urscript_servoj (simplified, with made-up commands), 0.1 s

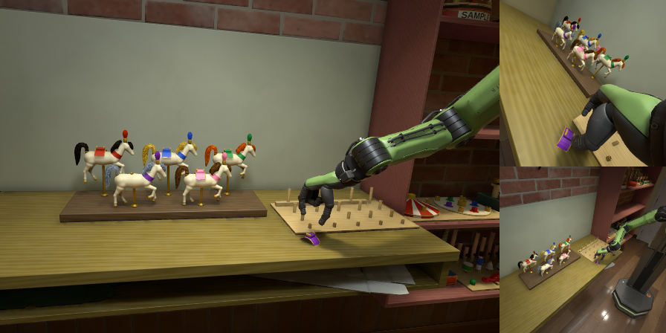R joints -17 46 102 -76 87, 363 -509 75, 3 -11 -99, 34 -93 12, 27, tips 15 18 124, 15 76 125, 6 44 74, -10 40 66. Torso joints 811. Base. Camera 878 200 412, -41 -88 -25, -91 40 7
servoj([-0.2908, 0.8052, 1.7718, -1.3340, 1.5209])
rq_move(182)
set_thumb([0.015, 0.018, 0.124])
set_index([0.015, 0.076, 0.125])
set_middle([0.006, 0.044, 0.074])
set_ring([-0.010, 0.040, 0.066])
set_torso([0.811])
set_base([0.000, 0.000, 0.0000])

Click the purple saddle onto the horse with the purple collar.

servoj([-0.2805, 0.7800, 1.7228, -1.2940, 1.5145])
rq_move(201)
set_thumb([0.015, 0.023, 0.124])
set_index([0.015, 0.073, 0.125])
set_ring([-0.010, 0.041, 0.065])
set_base([0.000, 0.000, -0.0002])
